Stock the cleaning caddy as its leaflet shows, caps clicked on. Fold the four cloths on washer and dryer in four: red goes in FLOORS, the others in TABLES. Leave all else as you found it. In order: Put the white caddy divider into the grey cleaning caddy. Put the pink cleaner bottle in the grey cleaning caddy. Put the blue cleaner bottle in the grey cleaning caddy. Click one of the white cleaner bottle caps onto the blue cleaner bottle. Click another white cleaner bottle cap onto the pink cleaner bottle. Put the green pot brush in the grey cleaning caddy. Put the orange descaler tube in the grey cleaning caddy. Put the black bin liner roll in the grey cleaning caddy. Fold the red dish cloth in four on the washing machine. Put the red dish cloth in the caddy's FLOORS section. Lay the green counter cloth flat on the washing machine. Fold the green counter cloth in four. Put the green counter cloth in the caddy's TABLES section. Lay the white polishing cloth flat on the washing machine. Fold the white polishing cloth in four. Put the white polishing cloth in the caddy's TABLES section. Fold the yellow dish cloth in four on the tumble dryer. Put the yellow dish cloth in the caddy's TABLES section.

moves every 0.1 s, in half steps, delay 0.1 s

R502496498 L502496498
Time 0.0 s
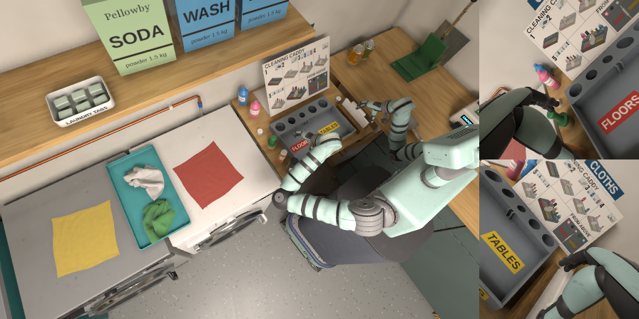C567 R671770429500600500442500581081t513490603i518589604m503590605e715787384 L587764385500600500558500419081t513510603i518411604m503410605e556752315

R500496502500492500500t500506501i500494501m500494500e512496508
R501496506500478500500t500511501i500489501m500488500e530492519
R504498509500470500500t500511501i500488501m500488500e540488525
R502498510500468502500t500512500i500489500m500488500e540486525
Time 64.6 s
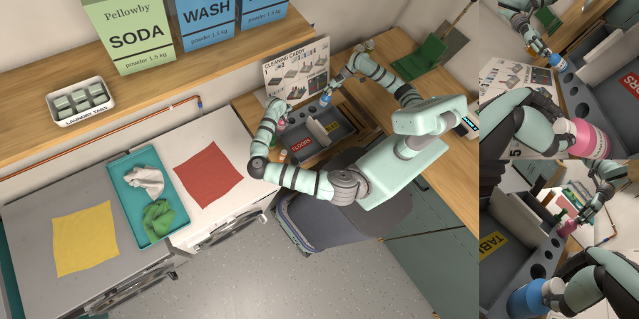C567 R632773463499600500410499457021t512522604i516555605m503556605e715750447 L569773425501600500430501429020t512477604i517445605m503443605e529731340

R502484498 L502502498
R500486498 L502502498
R500490498
L500500498
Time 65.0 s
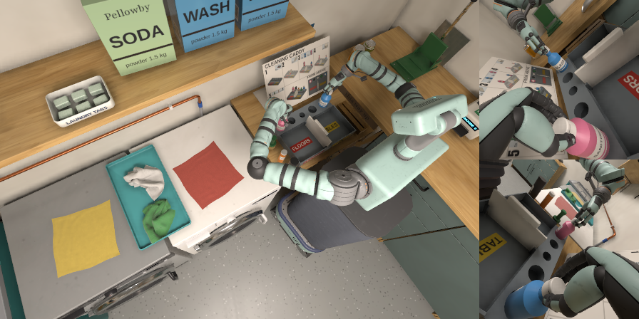C567 R631770463499600500410499457021t512522604i516555605m503556605e715748448 L569774425501600500430501429020t512477604i517445605m503444605e530732340

hold
hold
Lt502477491i500516494m501509497
Lt501492498i500505499m500503499
Lt500501500i500499500m500499500
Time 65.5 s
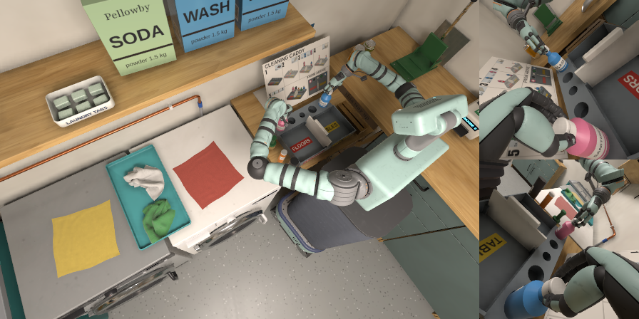C567 R632770463499600500410499457021t512522604i516555605m503556605e715748448 L569774425501600500430501428020t513477604i518445605m503443605e530732340

Rt503531487m501490496 Lt500501500i499498500
Lt500501500i499498500m500498500
Lt500501500i500498500m500497500
Lt500505500i500494500m500494500
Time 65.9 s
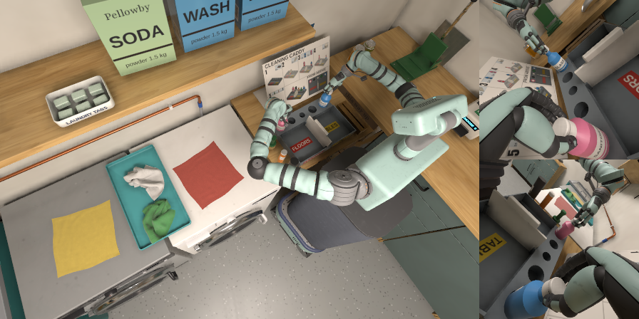C567 R631770463499600500410499457021t512522604i516555605m503556605e715748448 L569774425501600500430501429025t513480604i517443605m503442605e530732340

Lt500512500i500488500m500489500
Lt500514500
Lt500509500i500493500
Lt500502500m501498500
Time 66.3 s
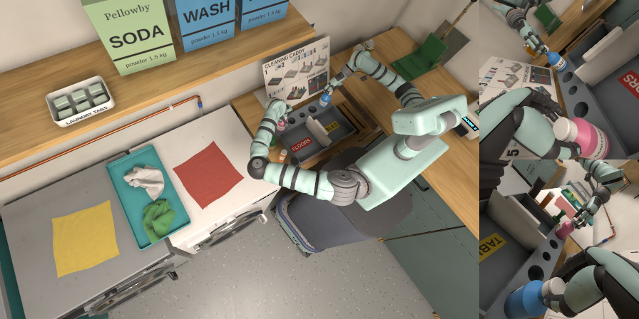C567 R631770463499600500410499457021t512522604i516555605m503556605e715748448 L569774425501600500430501429047t513491604i517432605m503431605e530732340

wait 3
R502498498
R502500498498500502500
R502502500
R502504500498502502500
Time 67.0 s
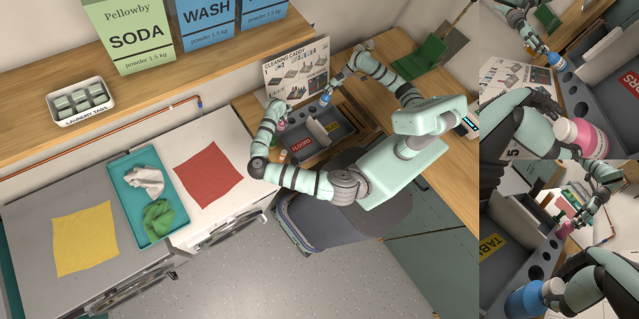C567 R632770463498600500410498457021t512522604i516555605m503556605e715749448 L569774425501600500430501429048t513491604i517430605m504431605e530732340

R502506498
R499510496
R500510498
R500510498
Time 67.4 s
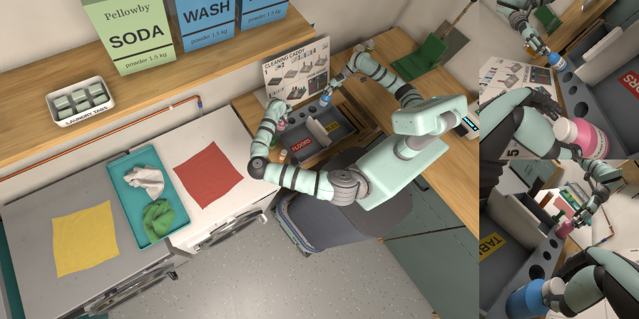C567 R632773463497600499410497457021t512522604i516555605m503556605e716750447 L569774425501600500430501429048t513491604i517430605m504431605e530732340

R502508498
R502506498
R502508498
R502510498
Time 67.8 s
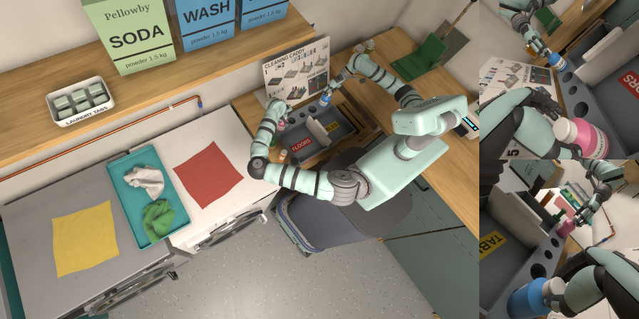C567 R632774463497600499410497457020t512522604i516555605m503556605e716751447 L569774425501600500430501429048t513491604i517430605m504431605e530732340

R502512498
R502514500
R502518500
R502520500
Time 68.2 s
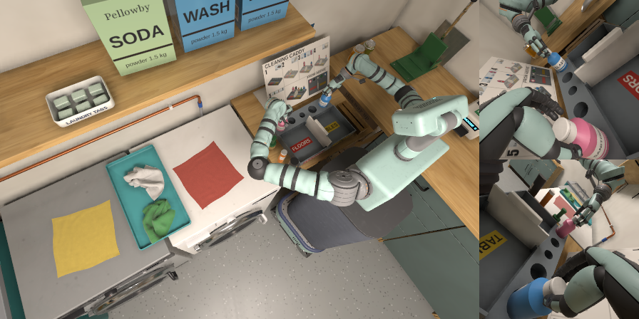C567 R632775463497600499410497458020t511522604i516554605m503555604e716751446 L569774425501600500430501429048t513491604i517430605m504431605e530732340

R502522500 L500498500
R502524500e494520491
hold
hold
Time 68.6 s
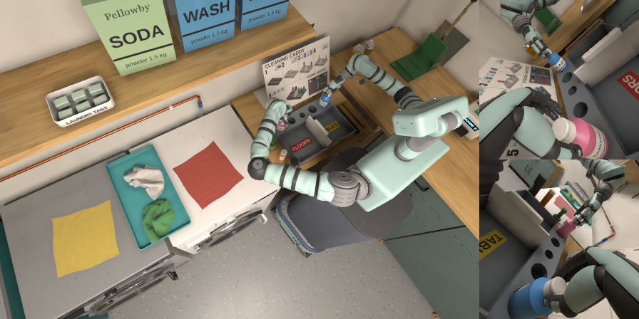C567 R631775463496600499410496458020t511522604i516554604m503555604e715753446 L569774424501600500430501429048t513491604i517430605m504431605e530732340

hold
R502516500
R502510500
R502506500
R502502500
R502498500
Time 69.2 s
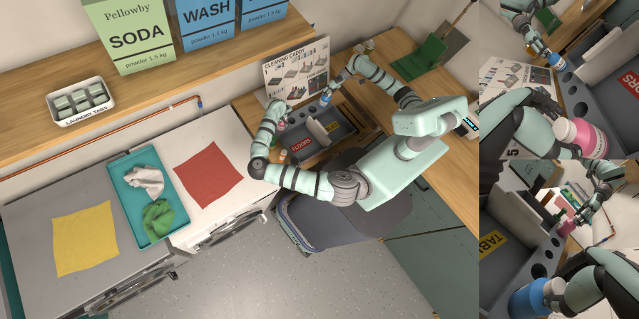C567 R631775463497600499410497458020t511522604i516554604m503555604e715753446 L569774425501600500430501429048t513491604i517430605m504431605e530732340

R502494500
R502490500
R502488498
hold
